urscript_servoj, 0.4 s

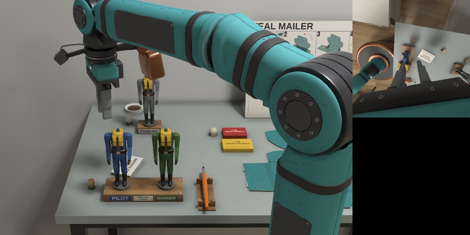R joints -1 -7 101 1 87 109, 577 11 217, -2 2 -100, 95 -31 -3, 30. Base. Camera -282 534 718, 67 -58 -46, -65 -76 0
servoj([-0.0135, -0.1259, 1.7666, 0.0190, 1.5233, 1.9036])
rq_move(186)
set_base([0.000, 0.000, 0.0000])

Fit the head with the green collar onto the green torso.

servoj([-0.0244, -0.0325, 1.7753, 0.0661, 1.4870, 1.2565])
set_base([0.000, 0.000, 0.0001])
